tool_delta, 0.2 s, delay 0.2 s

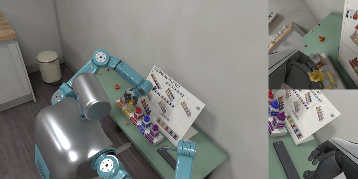R 288 939 601, 0 100 0, 52 1 86, 25, tips 15 27 124, 24 67 125, 6 66 125. L 41 987 1002, 0 100 0, 71 0 -71, 27, tips 16 -25 125, 24 -67 126, 7 -67 126. Base. Camera 1092, 4 66 75, 100 -6 0

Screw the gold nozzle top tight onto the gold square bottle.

R500500500500500500501t500500500i500500500m500500500 L500499501500500589483t502467487i498519494m499517492
